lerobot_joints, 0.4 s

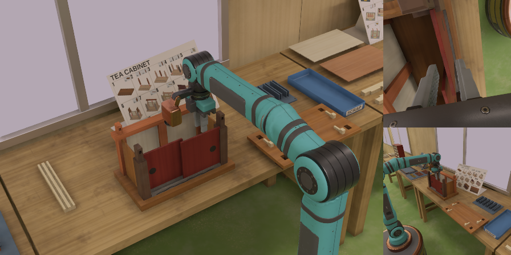R joints -9 -5 97 0 86 -90, 609 86 1031, 3 0 -100, -99 -16 -3, 26. Base. Camera -668 596 2042, 75 -28 -59, -38 -92 -5
{"j1.pos": -8.9, "j2.pos": -4.7, "j3.pos": 97.3, "j4.pos": 0.0, "j5.pos": 85.8, "j6.pos": -90.5, "grip.pos": 23, "forward.pos": 0.0, "left.pos": 0.0, "turn_left.pos": 0.0}

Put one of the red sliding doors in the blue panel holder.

{"j1.pos": -9.1, "j2.pos": -3.7, "j3.pos": 96.4, "j4.pos": -0.3, "j5.pos": 87.1, "j6.pos": -89.9, "grip.pos": 23, "forward.pos": -0.1, "left.pos": 0.1, "turn_left.pos": 0.0}
